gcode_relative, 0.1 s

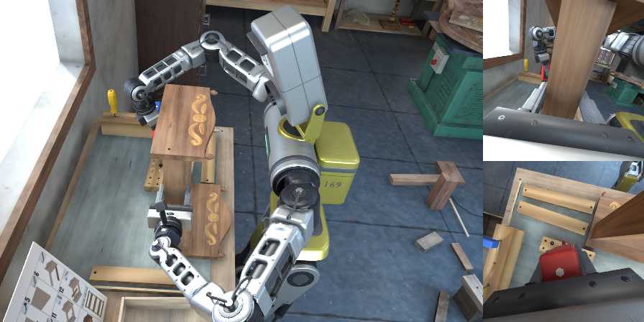R 433 -306 206, -33 -18 -93, -48 88 0, 42. L 352 57 297, -2 -100 0, -100 2 0, 60. Base. Camera 282 883 1166, -9 -74 -67, -99 2 11

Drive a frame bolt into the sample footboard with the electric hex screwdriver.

T1 G91 G1 X0.0 Y0.0 Z0.0 A0.0 B0.0 C0.0 S31.8
T2 G91 G1 X0.0 Y0.0 Z0.0 A0.0 B0.0 C0.0 S49.5
